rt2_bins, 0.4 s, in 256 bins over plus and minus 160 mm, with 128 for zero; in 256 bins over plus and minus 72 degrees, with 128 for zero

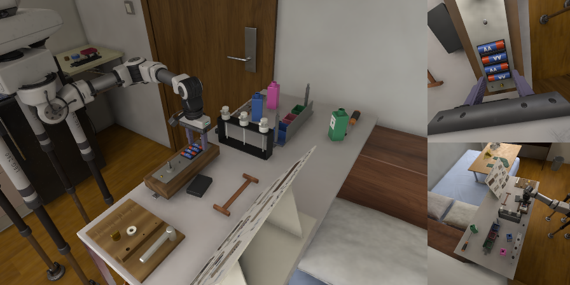R 737 156 70, 0 0 -100, -96 27 0, 57. Base. Camera 1146 -582 679, -34 73 -59, 93 37 -7

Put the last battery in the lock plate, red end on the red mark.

0 120 100 148 128 128 128 216 128 128 128
